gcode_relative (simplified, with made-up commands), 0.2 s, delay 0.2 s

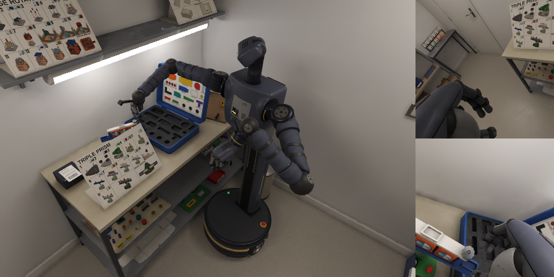R 463 -542 246, 0 0 -100, -22 -97 0, 34, tips 15 22 124, 24 71 125, 6 71 125, -10 40 66, -21 39 59. L 438 202 389, -1 0 -100, -94 34 1, 21, tips 15 -29 125, 24 -65 125, 7 -65 125, -10 -41 66, -21 -39 60. Base. Camera 995 766 1192, -50 -58 -64, -77 64 2

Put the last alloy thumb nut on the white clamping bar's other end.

T1 G91 G1 X29.6 Y8.7 Z3.4 A10.1 B-4.6 C0.6 S38.7
T2 G91 G1 X0.0 Y0.0 Z0.0 A0.0 B0.0 C0.0 S21.5
